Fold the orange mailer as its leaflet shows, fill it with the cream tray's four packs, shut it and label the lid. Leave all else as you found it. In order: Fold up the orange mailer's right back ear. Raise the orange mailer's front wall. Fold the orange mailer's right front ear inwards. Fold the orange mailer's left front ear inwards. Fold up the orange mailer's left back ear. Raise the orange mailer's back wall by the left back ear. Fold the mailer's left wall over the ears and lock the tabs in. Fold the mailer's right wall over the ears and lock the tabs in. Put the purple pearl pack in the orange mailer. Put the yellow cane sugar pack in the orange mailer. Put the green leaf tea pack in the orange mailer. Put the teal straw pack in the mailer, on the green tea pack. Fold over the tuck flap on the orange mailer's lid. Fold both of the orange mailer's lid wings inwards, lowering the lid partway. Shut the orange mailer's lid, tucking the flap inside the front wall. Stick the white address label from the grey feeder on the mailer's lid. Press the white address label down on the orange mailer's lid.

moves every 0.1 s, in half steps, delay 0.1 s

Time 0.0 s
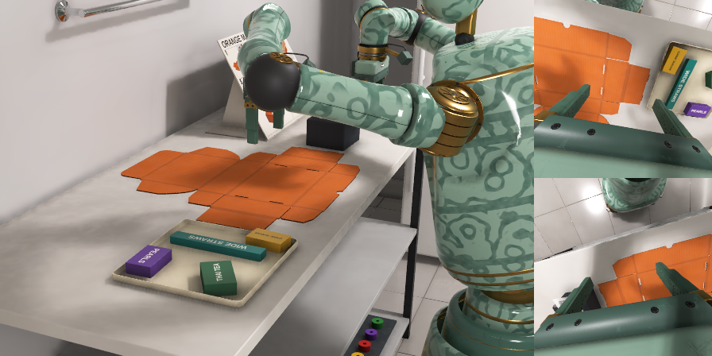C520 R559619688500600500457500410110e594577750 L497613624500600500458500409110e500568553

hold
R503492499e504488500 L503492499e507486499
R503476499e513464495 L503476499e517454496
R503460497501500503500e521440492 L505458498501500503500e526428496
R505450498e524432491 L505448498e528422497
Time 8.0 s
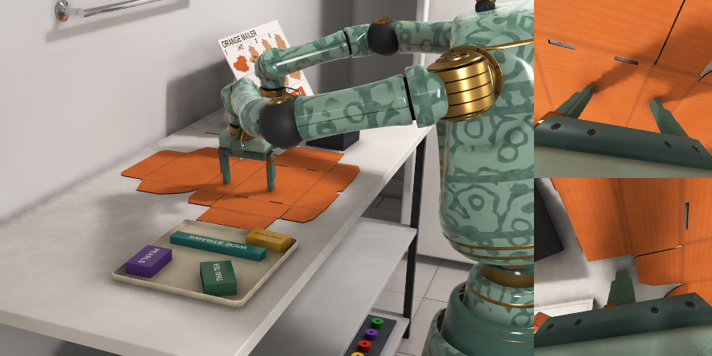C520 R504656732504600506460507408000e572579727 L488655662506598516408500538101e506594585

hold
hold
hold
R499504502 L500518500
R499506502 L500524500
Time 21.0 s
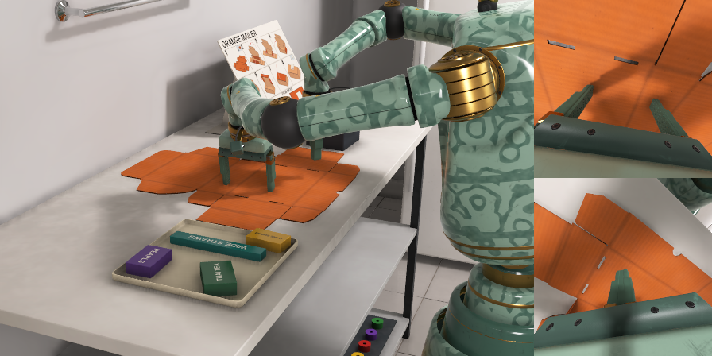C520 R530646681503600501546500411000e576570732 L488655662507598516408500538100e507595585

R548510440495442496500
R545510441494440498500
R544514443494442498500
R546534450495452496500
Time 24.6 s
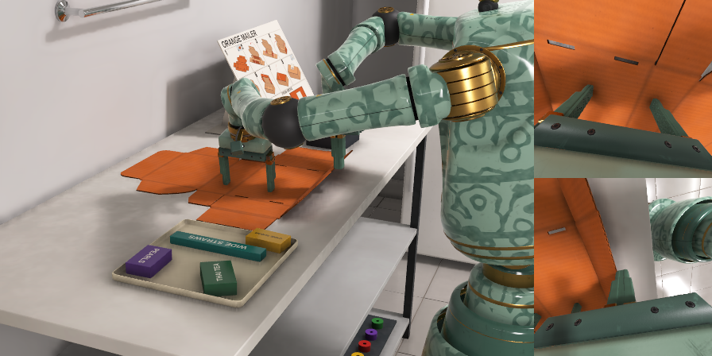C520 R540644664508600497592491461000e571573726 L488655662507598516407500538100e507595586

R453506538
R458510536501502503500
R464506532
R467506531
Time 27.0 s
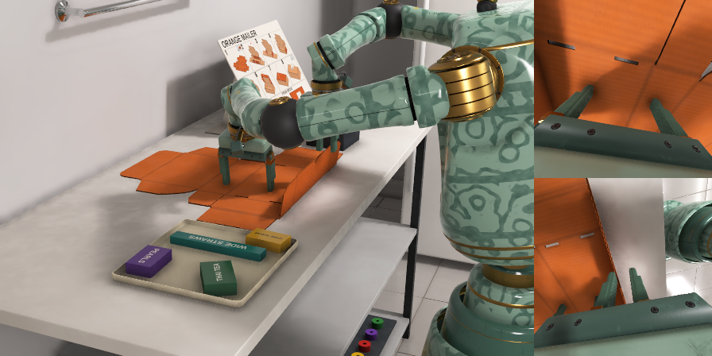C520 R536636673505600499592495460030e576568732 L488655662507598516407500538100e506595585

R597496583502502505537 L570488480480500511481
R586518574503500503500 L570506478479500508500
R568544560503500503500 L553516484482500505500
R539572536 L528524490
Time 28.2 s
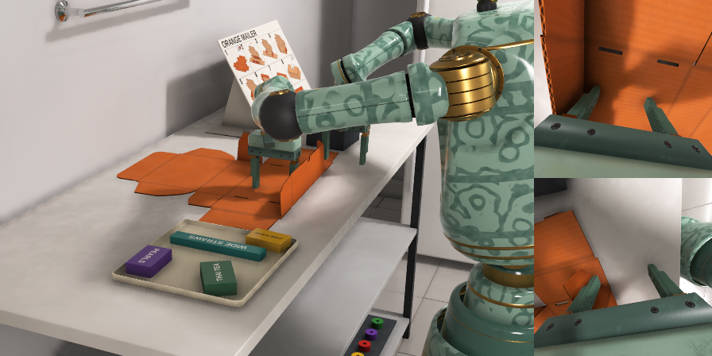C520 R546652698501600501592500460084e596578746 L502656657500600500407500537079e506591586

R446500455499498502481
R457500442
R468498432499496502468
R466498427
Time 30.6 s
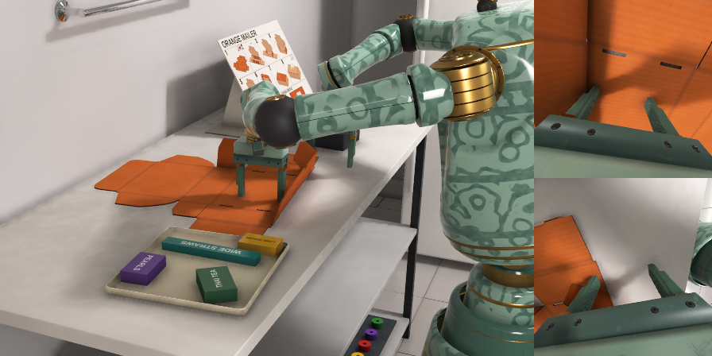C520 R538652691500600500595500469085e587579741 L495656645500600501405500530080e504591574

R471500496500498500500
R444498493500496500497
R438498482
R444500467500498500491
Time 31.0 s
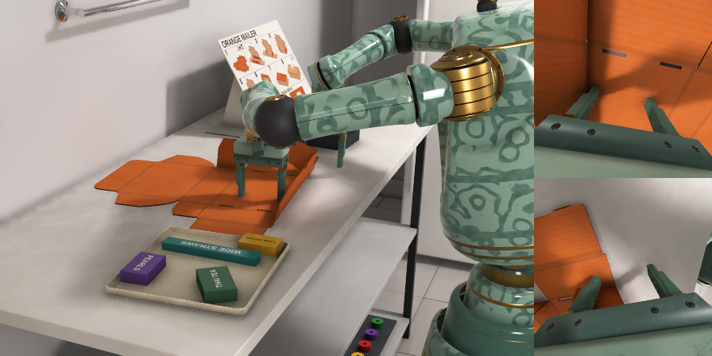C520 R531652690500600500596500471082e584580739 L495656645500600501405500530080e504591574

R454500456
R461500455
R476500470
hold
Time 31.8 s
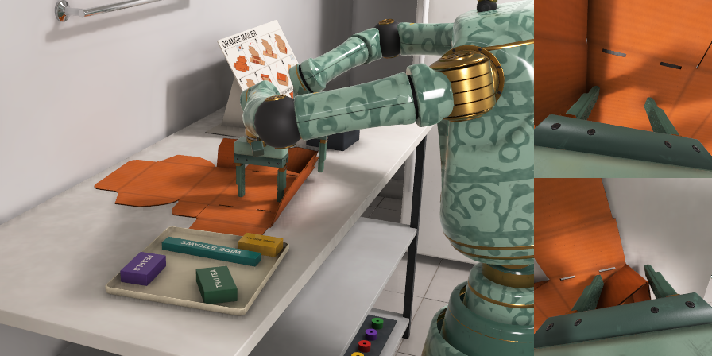C520 R522652681500600500596500471073e573581729 L495656645500600500405500530080e504591574

R489500454500500500460
R482500451500500500460
R478502460498500499475
R491502475
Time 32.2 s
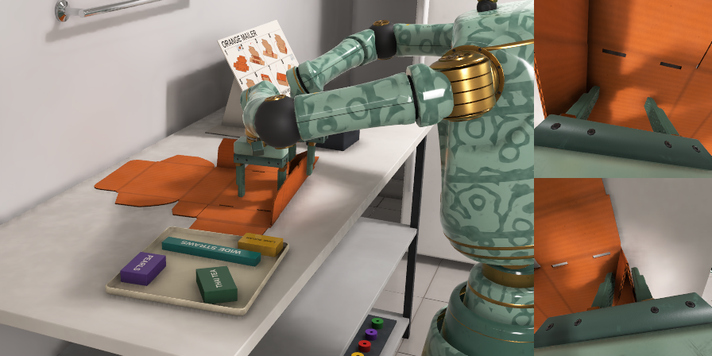C520 R519652673500600500596500471018e569581724 L495656645500600500405500530080e504591574

R503500488
R504500495
R502502501500500500497
R499502502500500500496
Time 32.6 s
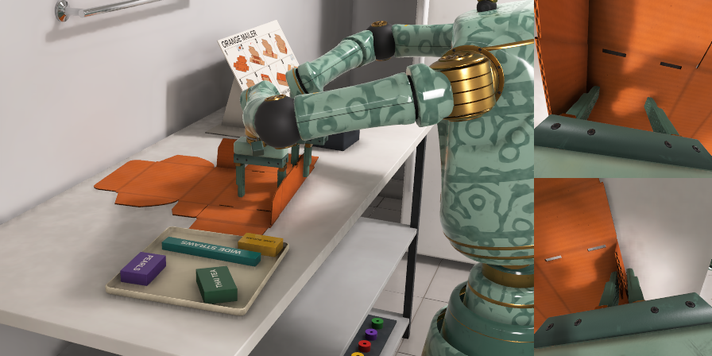C520 R519652671500600500596500472013e568581722 L495656645500600500405500530080e504591574

L502526496
R500500500501500498497
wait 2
L502516496
R504500502 L503508499
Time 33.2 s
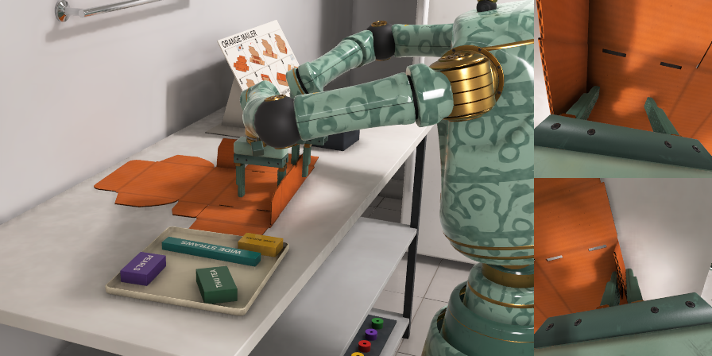C520 R519652671499600500596501471012e568581722 L495656645500600500405500530080e504591574

R518500514499504497500 L513506514500504500500
R533502530499508497500 L527506533500508500500
R540502539500510500500 L533506545500510500500
R538500538500510500500 L532506547500510500500
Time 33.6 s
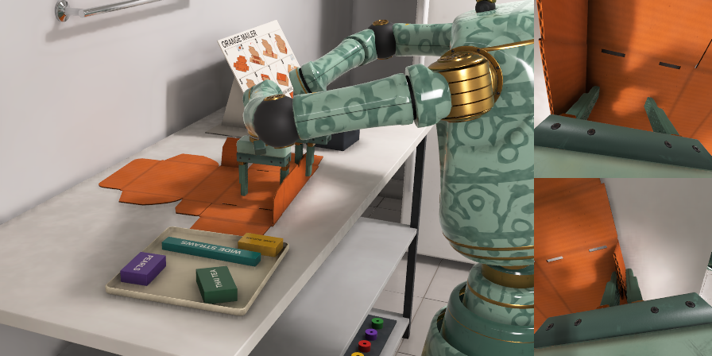C520 R522652673500600500595500469012e570580725 L497656648500600500405500532080e504591577

R537500536501510498500 L531506544500510500500
R534500532499508497500 L531508539501508498500
R524502521499506497500 L521516527501506498500
L510524511
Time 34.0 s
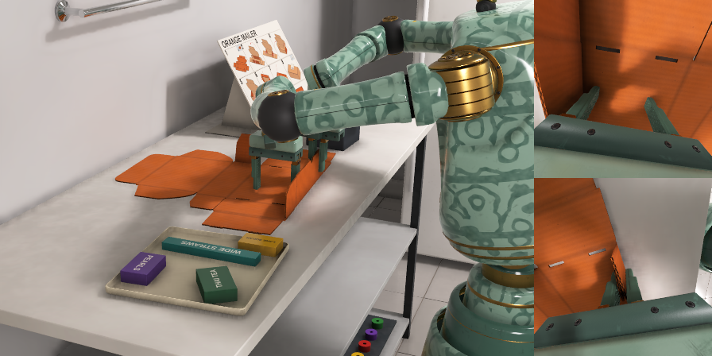C520 R530652681499600500592501462011e578579733 L503656657500600500408500539080e506591586

L505526504
L504526502501500498500
hold
hold
R487472499500492500525
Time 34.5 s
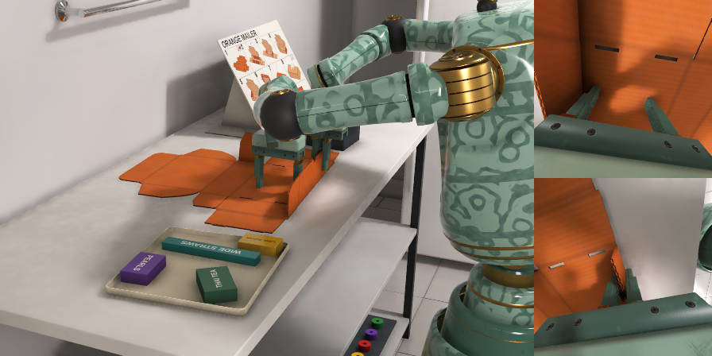C520 R532652682499600500592501461011e578579734 L504656658500600500408500540080e506592587

R477440499500486500540
R465416500500490500540
R462422503499496497540 L504518502
R440466502 L504480502
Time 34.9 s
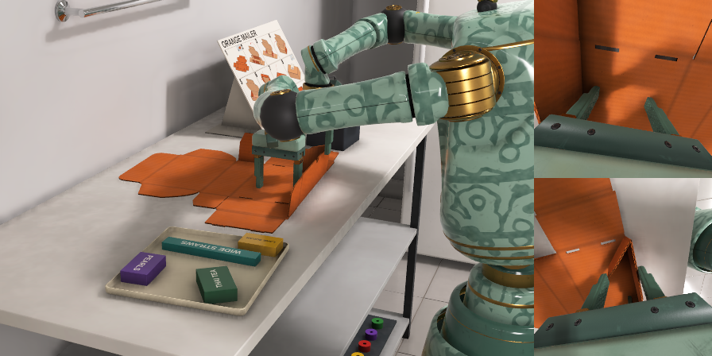C520 R527639682500600500594500467065e577573733 L504656658500600500408500540080e506592587

R428520501500500500500 L504432502
R452562501 L501392498
R485582500 L511390485
R497582501 L534426452500498500500
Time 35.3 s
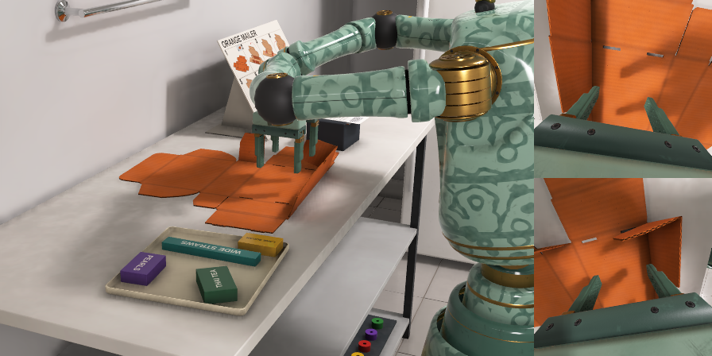C520 R515645683501600500594499467080e571575727 L505640658500600500408500540080e504584586

R500572500 L555466417500496500503
R501554498 L566490398498494499500
R500536500 L570496393498494499500
R502522501 L573498392498494499500
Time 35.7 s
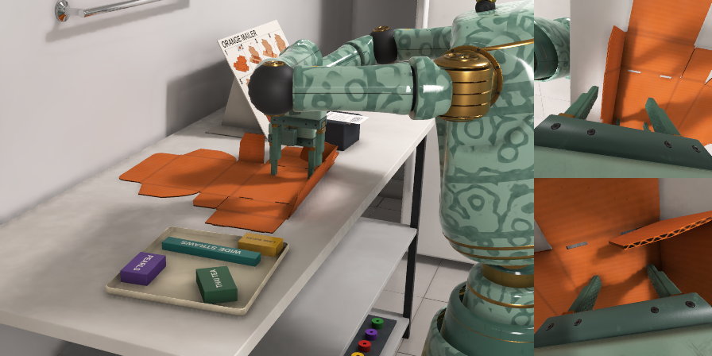C520 R515657683501600500594499467080e571584725 L516633640500600501407499537083e502575572

L569506395499494497500
L559524410499496497500
L549544427496496498503
L528570460
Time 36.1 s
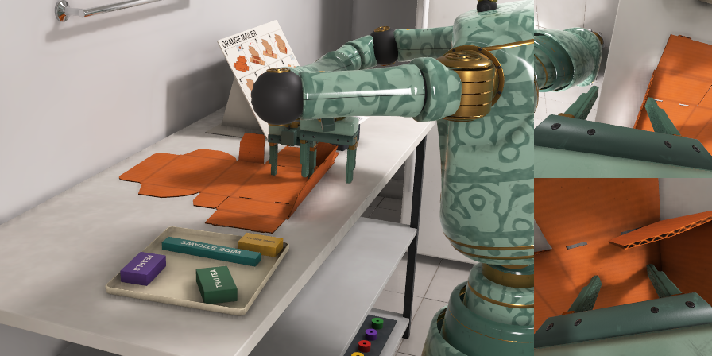C520 R515657683501600500594499467080e571584725 L530636619500600501406499533083e503575554

L510582487
L501556498e507548494
Le504522495
hold
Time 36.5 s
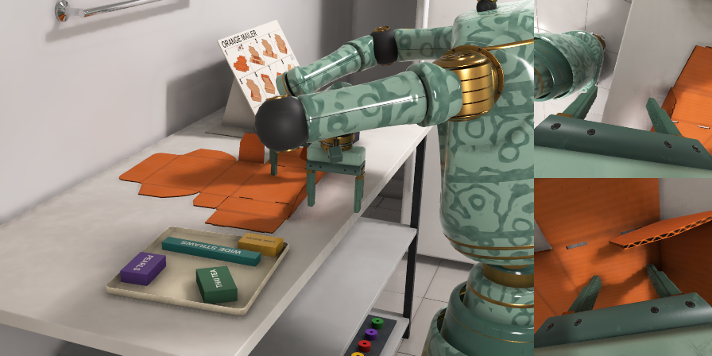C520 R515657683501600500594499467080e571584725 L533649616500600500405500532086e504585551

L499500502
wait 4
L497500501
L495500502
hold
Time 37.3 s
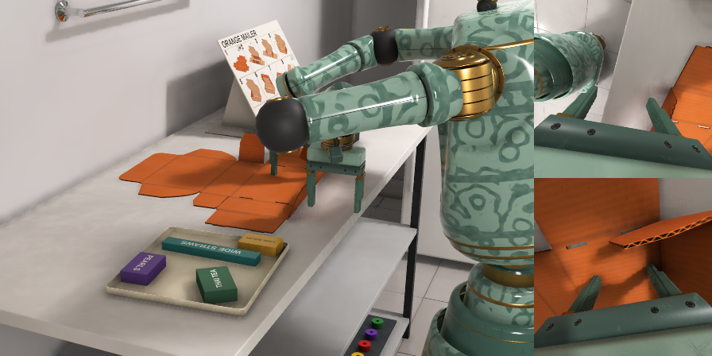C520 R515657683501600500594499467080e571584725 L533649616500600500405500532086e505586551

hold
L499502502
hold
L494502504
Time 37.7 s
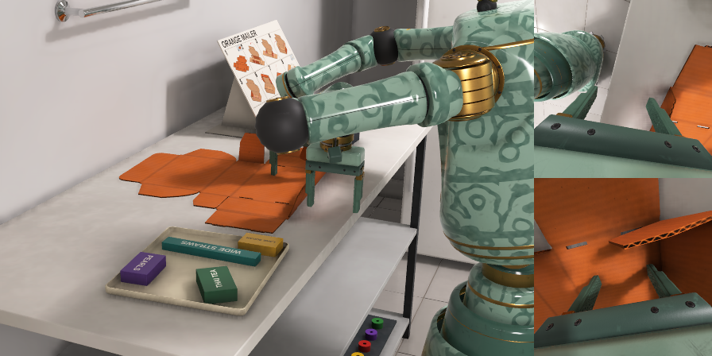C520 R515657683501600500594499467080e571584725 L533649616500600500405500532086e505586551

L470504509
L446508518
L435508524501498498500
L437504529
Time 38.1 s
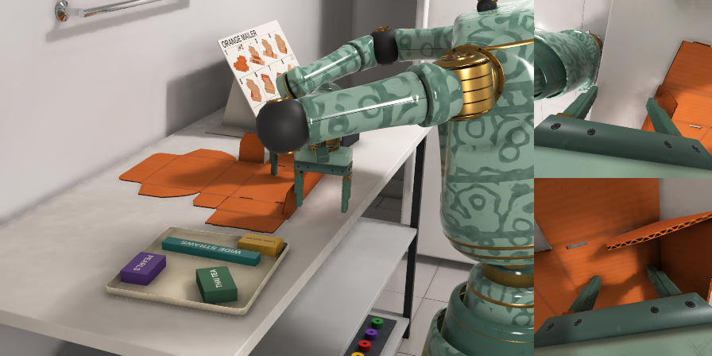C520 R515657683501600500594499467080e571584725 L525651619500600499405500532086e505586551

L446502540
L456502551501500503492
L471500562
L484498567500500500479
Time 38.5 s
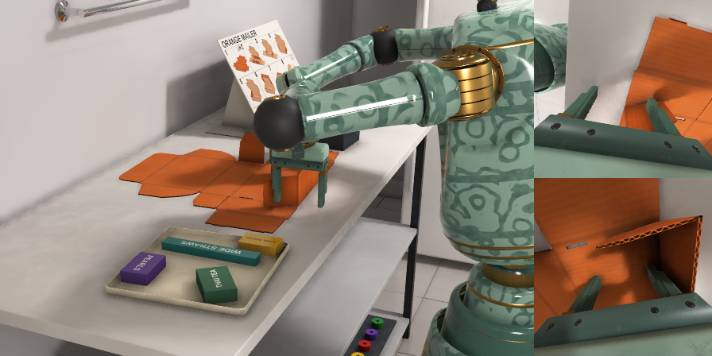C520 R515657683501600500594499467080e571584725 L514651628500600500405500532077e504586556

L501500568
L513500566502500501466
L512500562
L507500553500500500478
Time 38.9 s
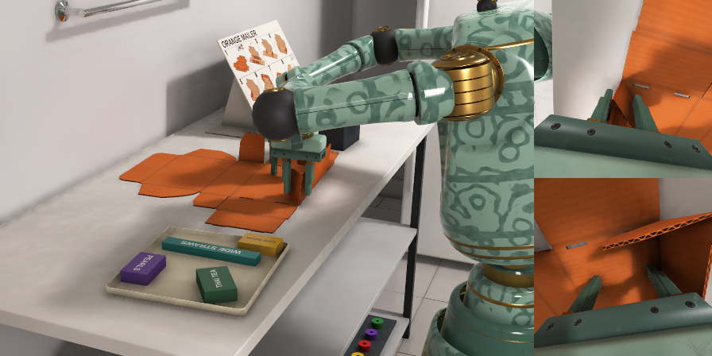C520 R515657683501600500594499467080e571584725 L515651642500600500405500532030e503587571

L508500532
L509500510502500501494
L506502501
hold
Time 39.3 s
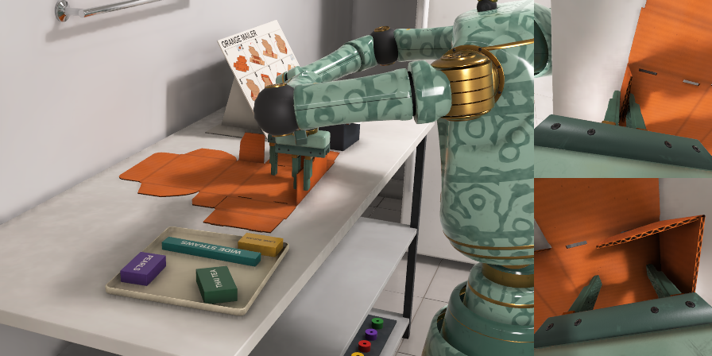C520 R515657683501600500594499467079e571584725 L517651648500600500405500532011e503587578

hold
R503526499 L489470504501502498525
L475436507501500498531
R503528499 L465416500500494500500
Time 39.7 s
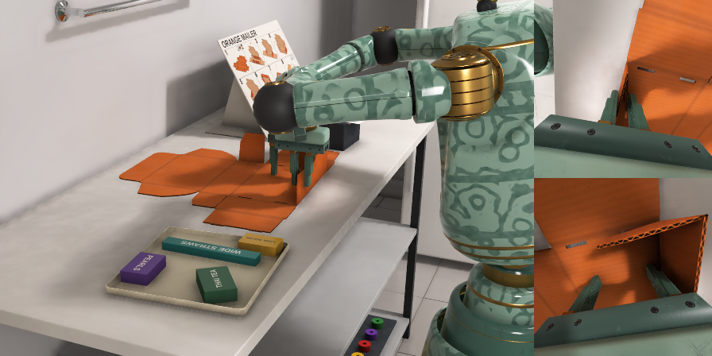C520 R515657683501600500594499467079e571584725 L516646648500600501405500532034e503585578

L461420485497482501493
L444446467497464501500
L427478451497448501491
L420494444499440502500
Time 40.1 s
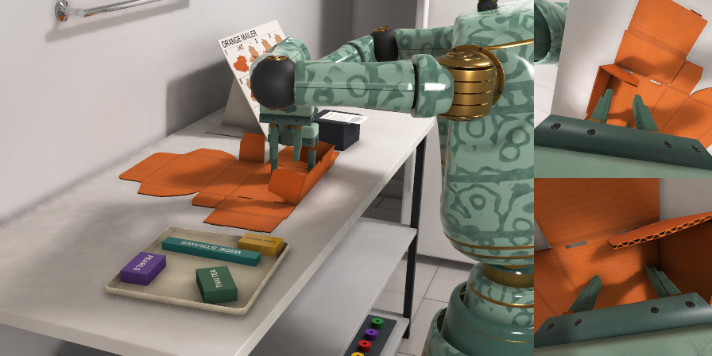C520 R515657683501600500594499467079e571584725 L506632644499600500401500513030e502574574

L422498444499440502493
L425504452497440503500
L429510463497440503493
L431518472497440503500
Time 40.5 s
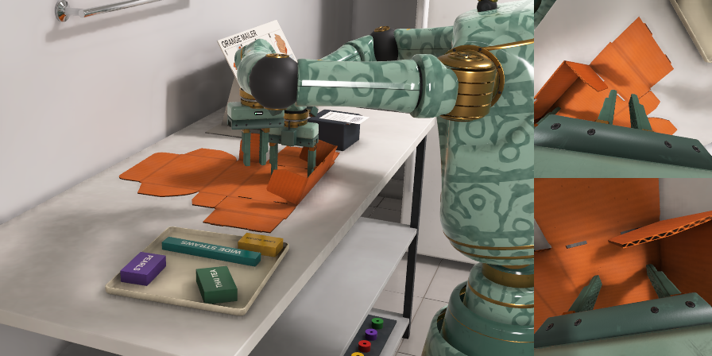C520 R515657683501600500594499467079e571584725 L490632633498600498405498468016e502571564

L434524480498440504494
L439532489499440502500
L440534494499440502496
L439536495498440504500
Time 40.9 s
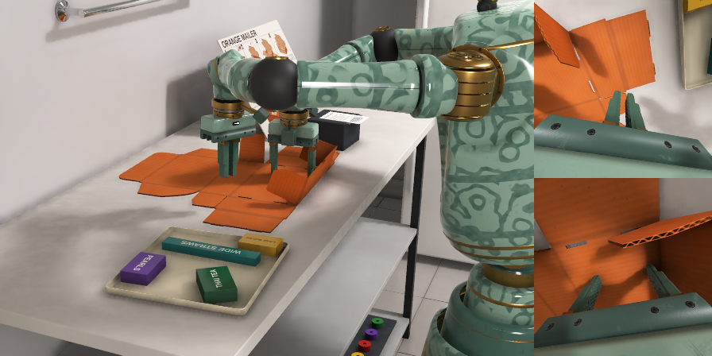C520 R515657683501600500594499467079e571584725 L476638629498600496430496429002e502572564

L441540496498442504495
L451558496498452504500
L466574498499466502500
L480568500499482502500
